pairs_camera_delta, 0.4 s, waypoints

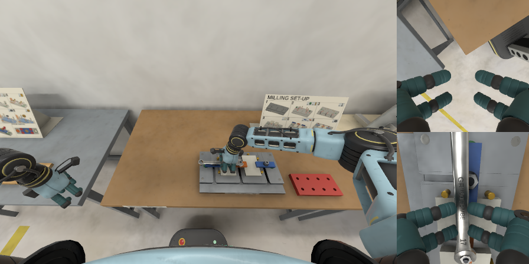R 127 161 652, -12 66 74, -3 -75 66, 10, tips 19 -14 108, 19 12 108, -19 14 108, -19 -14 107. L -450 217 479, -1 64 77, 82 44 -37, 29, tips 19 23 109, 19 -23 109, -19 -23 109, -19 23 109. Base. Head 0 50. Camera 668, 0 -65 -76

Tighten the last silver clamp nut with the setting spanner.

R: position x=+0 y=-7 z=+5 rotation rx=+0.0 ry=+4.0 rz=+3.9 grip=-10 thumb thumb_x=+0 thumb_y=+13 thumb_z=-9 index index_x=+0 index_y=-18 index_z=-18 middle middle_x=+0 middle_y=-19 middle_z=-17 ring ring_x=+0 ring_y=+19 ring_z=-17 | L: position x=+0 y=+0 z=+0 rotation rx=+0.0 ry=+0.0 rz=+0.0 grip=+1 thumb thumb_x=+0 thumb_y=+1 thumb_z=+0 index index_x=+0 index_y=-1 index_z=+0 middle middle_x=+0 middle_y=+0 middle_z=+0 ring ring_x=+0 ring_y=+0 ring_z=-1 | base forward=+0 left=+0 turn_left=+0.0
